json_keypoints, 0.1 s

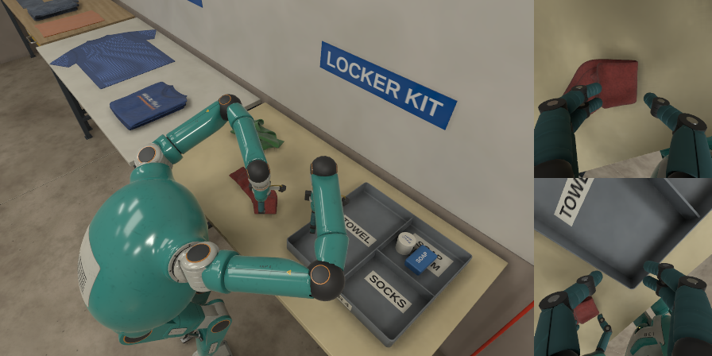R 482 -212 952, 0 0 -100, -64 -77 0, 56, tips 0 -37 145, 12 36 147, -12 36 146. L 404 9 871, 17 24 -96, -57 -77 -29, 57, tips 0 38 146, 12 -37 147, -12 -37 147. Base. Camera 38 -748 1856, 31 62 -72, 88 -48 -3
{"right": {"points": [482.2, -212.7, 1072.0, 506.9, -183.5, 952.1, 458.1, -241.5, 951.9], "thumb": [0.0, -37.1, 145.4], "index": [11.5, 35.8, 146.8], "middle": [-11.5, 35.8, 146.4]}, "left": {"points": [382.8, -19.3, 985.8, 381.7, -20.7, 859.7, 425.6, 38.7, 882.3], "thumb": [0.0, 37.7, 145.6], "index": [11.5, -36.7, 146.7], "middle": [-11.5, -36.7, 146.9]}, "base": [0.0, 0.0, 0.000]}

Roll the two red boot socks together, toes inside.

{"right": {"points": [482.3, -212.7, 1071.9, 507.0, -183.6, 952.0, 458.1, -241.5, 951.9], "thumb": [0.0, -37.1, 145.5], "index": [11.5, 36.0, 146.9], "middle": [-11.5, 36.5, 146.1]}, "left": {"points": [375.6, -15.9, 962.8, 376.9, -14.5, 838.0, 416.2, 38.7, 858.1], "thumb": [0.0, 32.7, 145.6], "index": [11.5, -31.8, 146.7], "middle": [-11.5, -31.7, 146.9]}, "base": [0.1, 0.0, 0.000]}
